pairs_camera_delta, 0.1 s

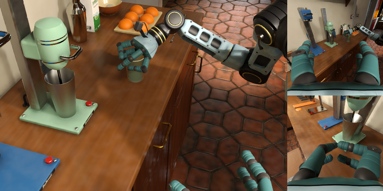R -70 -91 1016, -74 66 -12, -57 -52 63, 0, tips 1 0 132, 19 13 106, -19 13 106, -19 -13 106. L 104 128 487, -48 -50 73, 88 -25 40, 112, tips 19 66 131, 19 -66 131, -19 -66 131, -19 66 131. Camera 755, 0 -77 -64

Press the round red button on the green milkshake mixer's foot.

R: position x=-20 y=+18 z=+44 rotation rx=+3.5 ry=+10.9 rz=+0.5 thumb thumb_x=+0 thumb_y=+0 thumb_z=+0 index index_x=+0 index_y=+0 index_z=+0 middle middle_x=+0 middle_y=+0 middle_z=+1 ring ring_x=+0 ring_y=+0 ring_z=+1 | L: rotation rx=+0.0 ry=+0.0 rz=+0.0
